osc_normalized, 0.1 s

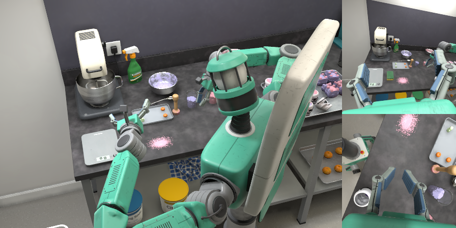R 373 -345 172, 23 37 -90, 85 -53 0, 18. L 395 148 466, 59 -80 -7, -74 -58 35, 116. Base. Camera -324 1004 1322, 42 -66 -63, -86 -51 -4

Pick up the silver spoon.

[0.000, 0.000, 0.000, 0.000, 0.000, 0.000, 0.69, 0.000, 0.000, 0.000, 0.000, 0.000, 0.000, -1.00, -0.055, -0.091, 0.094]
